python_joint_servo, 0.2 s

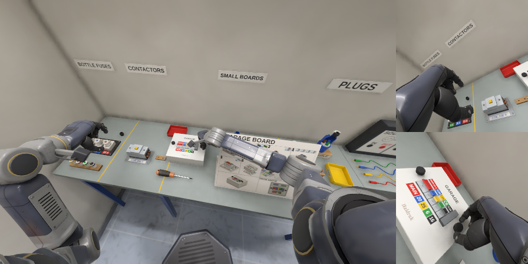R joints 38 53 -90 85 25 -58 48, 566 -104 100, 4 0 -100, 99 16 4, 12, tips 15 28 124, 15 67 126, 7 43 68, -10 42 60, -22 41 55. L joints 51 31 -24 126 39 -94 -6, 467 283 346, 38 -6 -92, -91 14 -39, 32, tips 15 -15 125, 15 -78 126, 7 -44 74, -10 -40 66, -22 -39 59. Torso joints 685. Base. Camera 112 -12 725, 66 -10 -74, -15 -99 0
right.servo_j([0.659, 0.931, -1.568, 1.488, 0.442, -1.014, 0.832])
right.gripper.move(0.012)
right.move_thumb(0.015, 0.028, 0.124)
right.move_index(0.015, 0.067, 0.126)
right.move_middle(0.007, 0.043, 0.068)
right.move_ring(-0.010, 0.042, 0.060)
right.move_little(-0.022, 0.041, 0.055)
left.servo_j([0.881, 0.545, -0.412, 2.206, 0.685, -1.635, -0.113])
left.gripper.move(0.032)
left.move_thumb(0.015, -0.015, 0.125)
left.move_index(0.015, -0.078, 0.126)
left.move_middle(0.007, -0.044, 0.074)
left.move_ring(-0.010, -0.040, 0.066)
left.move_little(-0.022, -0.039, 0.059)
torso.move(0.685)
base.move(0.000, 0.000, 0.000)

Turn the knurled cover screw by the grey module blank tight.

right.servo_j([0.658, 0.931, -1.567, 1.486, 0.444, -1.014, 0.833])
right.gripper.move(0.013)
right.move_middle(0.006, 0.044, 0.071)
right.move_ring(-0.010, 0.042, 0.062)
right.move_little(-0.022, 0.041, 0.057)
left.gripper.move(0.031)
left.move_thumb(0.015, -0.015, 0.124)
left.move_little(-0.021, -0.039, 0.059)
